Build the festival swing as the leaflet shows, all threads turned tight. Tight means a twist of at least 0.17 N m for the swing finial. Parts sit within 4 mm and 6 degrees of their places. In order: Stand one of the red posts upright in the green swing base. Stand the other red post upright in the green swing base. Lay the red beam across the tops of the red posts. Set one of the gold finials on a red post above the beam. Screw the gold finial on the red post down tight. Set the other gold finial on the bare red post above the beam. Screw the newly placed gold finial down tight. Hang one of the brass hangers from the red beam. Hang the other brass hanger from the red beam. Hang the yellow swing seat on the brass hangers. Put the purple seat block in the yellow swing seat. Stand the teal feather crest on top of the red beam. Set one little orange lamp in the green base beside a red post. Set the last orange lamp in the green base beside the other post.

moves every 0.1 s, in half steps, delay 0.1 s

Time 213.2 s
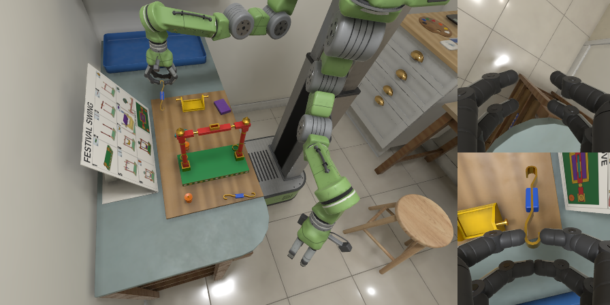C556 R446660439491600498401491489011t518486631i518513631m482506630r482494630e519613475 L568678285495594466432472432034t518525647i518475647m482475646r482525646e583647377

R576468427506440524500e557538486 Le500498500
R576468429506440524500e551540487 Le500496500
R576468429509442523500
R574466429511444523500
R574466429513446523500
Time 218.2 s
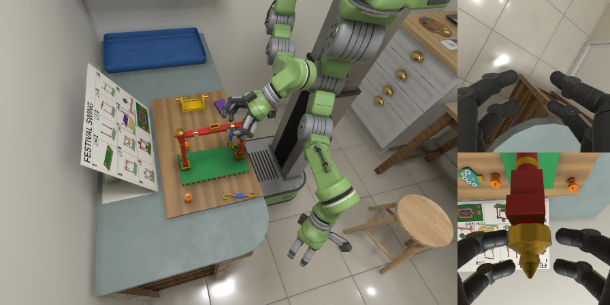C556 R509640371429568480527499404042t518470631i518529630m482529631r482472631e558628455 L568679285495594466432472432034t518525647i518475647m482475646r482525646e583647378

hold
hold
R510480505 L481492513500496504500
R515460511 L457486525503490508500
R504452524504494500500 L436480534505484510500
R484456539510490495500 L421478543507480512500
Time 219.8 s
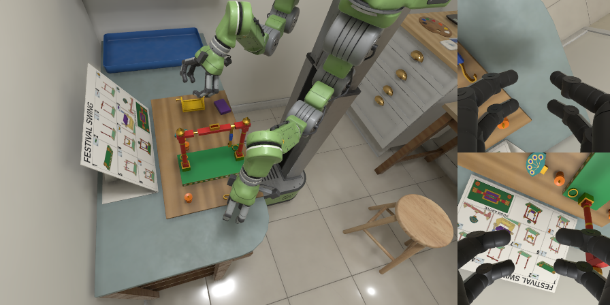C556 R477632404451585480563519425042t518471631i518529630m482529630r482471631e542624469 L514664312481595475480471406034t518525647i518475647m482475646r482525646e570638381

R424504567515474489500 L409474548511478515500
R426502567513474491500 L411472548511478515500
R430502567511474491500 L413474548511478513500
R434502562511476491500 L419474545511478511500
R447500551510480493500 L434478536509484509500
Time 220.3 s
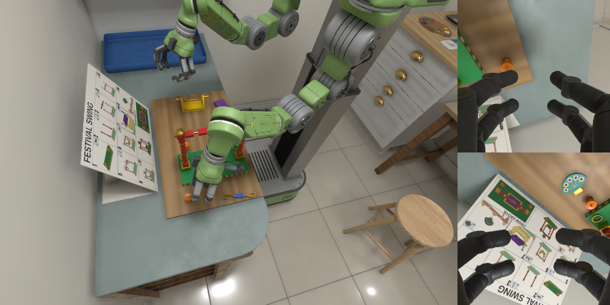C556 R456634421465592481582520446042t518471631i518529630m482529630r482471631e529620472 L488658325475595479504480402034t518525647i518475647m482475646r482525646e559631380

R464500536506486496500 L455484525506490508500
R483500519 L479492513502494506500
hold
hold
R504498500500500500500
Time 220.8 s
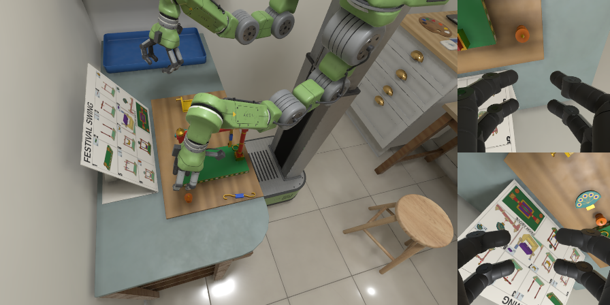C556 R447634429471594482588519456042t518471631i518529630m482529630r482471631e522617474 L477655330472594481514485402034t518525647i518475647m482475646r482525646e554628380

hold
hold
hold
hold
hold
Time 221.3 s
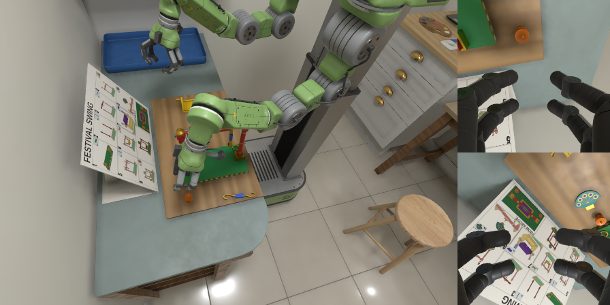C556 R447634429471594482588519456042t518471631i518529630m482529630r482471631e522617474 L477655330471594481514485402034t518525647i518475647m482475646r482525646e554628380

hold
hold
hold
B499503500
B496511500
B492522500
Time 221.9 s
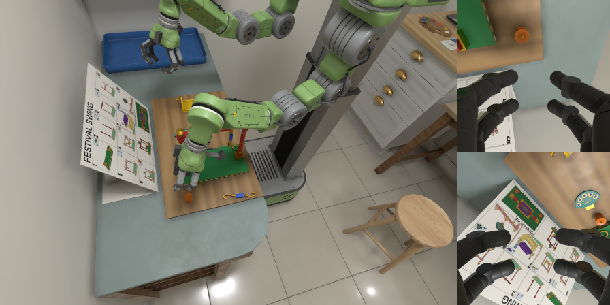C556 R448634429471594482588519456042t518471631i518529630m482529630r482471631e522617473 L477654330471594481514484402034t518525647i518475647m482475646r482525646e554628380

L508498496 B488534500
B484544500
B481551500
B480554500
B480555500
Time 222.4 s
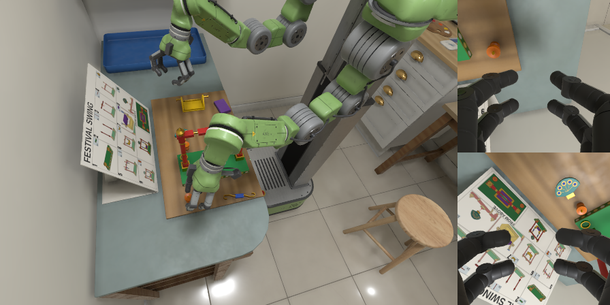C556 R460634412471594482588519456042t518471631i518529630m482529630r482471631e535617457 L489654313471594481514484402034t518525647i518475647m482475646r482525646e566628363

B481554500
B482550500
B485543500
B488534500
B491524500
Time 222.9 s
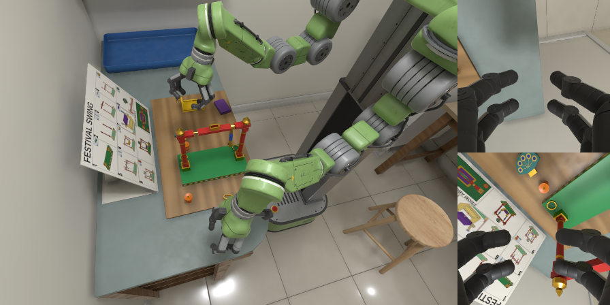C556 R477634387470594483588519456042t518471631i518529630m482529630r482471631e552617432 L507655288471594481514485402034t518525647i518475647m482475646r482525646e584628339

B495512500
hold
hold
hold
hold
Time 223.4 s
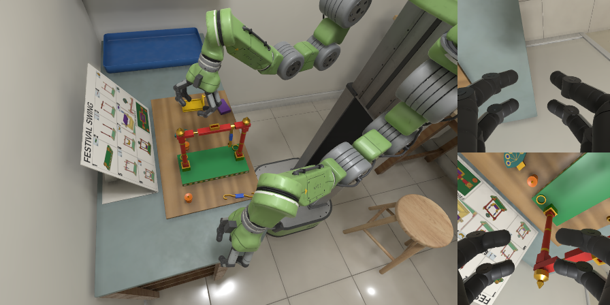C556 R481634382471594482588519456042t518471631i518529630m482529630r482471631e556617427 L510654283471594481514484402034t518525647i518475647m482475646r482525646e588628333

hold
hold
hold
hold
hold
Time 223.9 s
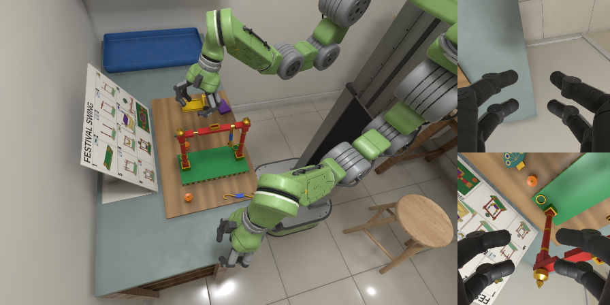C556 R482634381471594482588519456042t518471631i518529630m482529630r482471631e556617427 L511654283471594481514485402034t518525647i518475647m482475646r482525646e588628333

Lt500501500i500499500r500501500
Lt500508503i500492503m500492503r500509503
Lt500521504i500476504m500476504r500525504
Lt500535502i500464502m500462502r500538502
Lt500537498i500462498m500462498r500539498
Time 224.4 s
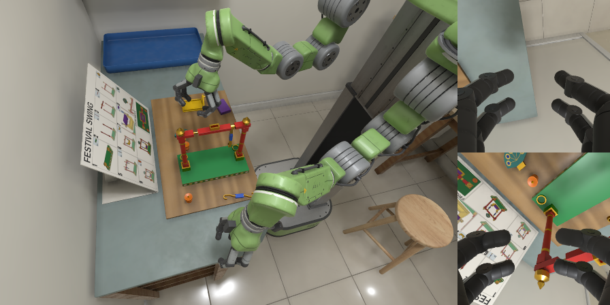C556 R481634382471594482588519456042t518471631i518529630m482529630r482471631e556617427 L511654283471594481514485402053t518534650i518466650m482466649r482535649e588628333

Li500473496m500473496r500526496
Lt500514496i500486496
Lt500507498m500495498
hold
Lt500501500
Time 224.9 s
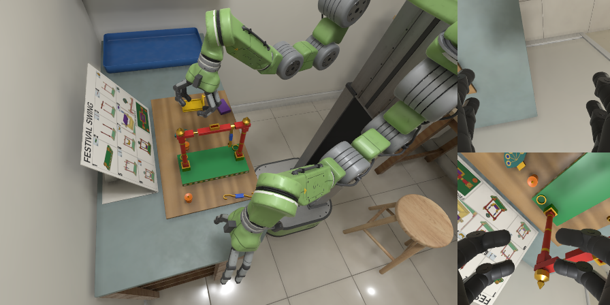C556 R481634382471594482588519456042t518471631i518529630m482529630r482471631e556617427 L511654283471594481514485402126t518574647i518427647m482426647r482573647e588628333

R501502508502496502500 Lt500499500
R494512524506484504500
R483524545512472505500
R474534564519460509500
R471542576521450511500
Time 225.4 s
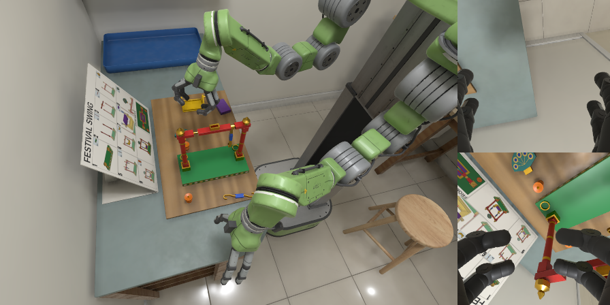C556 R479637387470594484592523468042t518471631i518529630m482529630r482471631e555619429 L511654283471594481514485402126t518574647i518426646m482426646r482573647e588628333

R469546582523446511500
R469546582525446510500
R469544578525448510500
R472540570523454509500
R479530555518464507500
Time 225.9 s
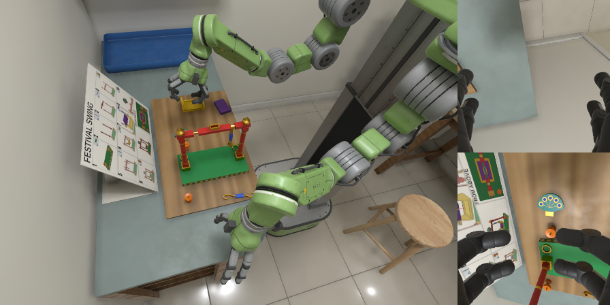C556 R470650408468594488592533520042t518471631i518529630m482529630r482471631e553629436 L511654283471594481514485402126t518574647i518426646m482426646r482573647e588628333

R488518537512476505500
R497508516506488504500
R500500504
R502498500500500500500
hold
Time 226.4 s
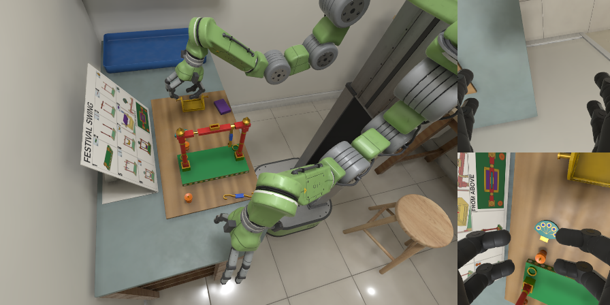C556 R466655416467594491584534541042t518471631i518529630m482529630r482471631e553633439 L511654283471594481514484402126t518574647i518426646m482426646r482573647e588628333

R502498502 L502496502
R502488502e496490498 L502486502e498488498
R502472502e496476498 L502472502e498472498
R502456500e496462498 L502458500e496462498
R504452502e496458498 L504454502e496458498
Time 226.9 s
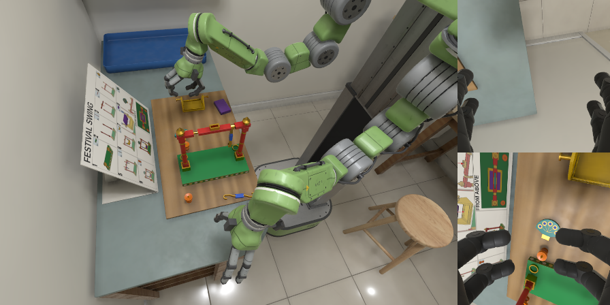C556 R466650416467594491585534541042t518471631i518529630m482529630r482471631e552630439 L511650283471594481514484402126t518574647i518426646m482426646r482573647e588625333

R504454502e496458498 L502454502e496458498
R502460502e498460500 L502458502e496460498
R500462500e498460500 L502462500e498460498
R502460502e498460500 L502460500e498460500
R502460502e498460500 L502458502e498460500
